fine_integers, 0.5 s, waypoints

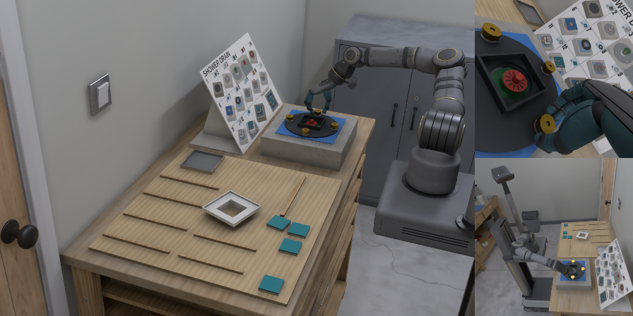R 454 -314 96, 0 0 -100, 95 30 -1, 28, tips 13 18 104, 18 58 105, 3 59 105. Base. Camera 79 1462 947, 30 -81 -50, -93 -36 2
45449,-31418,9647,-18564,-25333,88,2792,1269,1805,10438,1779,5831,10545,320,5882,10506,0,0,0

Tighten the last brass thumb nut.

45456,-31360,9588,-5708,-30877,-20,481,1285,2254,10447,1786,5490,10496,322,4929,10512,4,-1,-4
